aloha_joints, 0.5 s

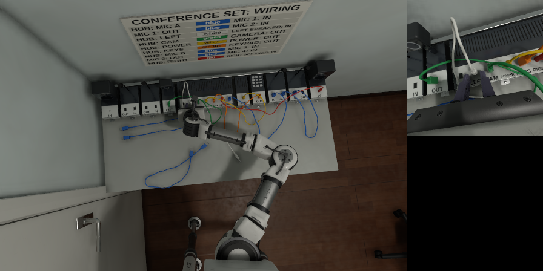R joints 35 80 -100 110 42 -73 76, 792 182 57, 57 8 -82, 13 -99 -1, 23. Torso joints 674. Base. Camera 489 109 1319, 13 1 -99, 4 -100 0
[0.616, 1.393, -1.749, 1.926, 0.741, -1.274, 1.335, 0.21, 0.674, 0.000, 0.000, 0.000]

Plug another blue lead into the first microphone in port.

[0.732, 1.502, -1.628, 2.139, 0.919, -1.403, 1.330, 0.21, 0.674, 0.000, 0.000, 0.000]
